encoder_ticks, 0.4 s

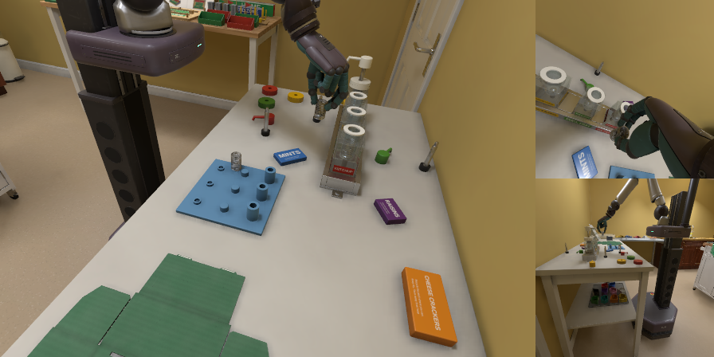R joints 22 27 10 114 -44 4 40, 544 -102 1034, 0 0 -100, 98 -22 0, 17, tips 15 30 125, 24 62 125, 6 64 126, -10 42 59, -22 40 53. Torso joints 781. Base. Camera 582 -708 1289, -18 76 -63, 96 28 7
2304,2352,2161,3341,1547,2096,2507,17,15,30,125,24,62,125,6,64,126,-10,42,59,-22,40,53,781,0,0,2048

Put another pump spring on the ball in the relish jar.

2185,2398,2173,3191,1584,2229,2551,2,15,40,122,23,59,124,6,58,123,-10,42,58,-21,41,52,781,0,0,2048
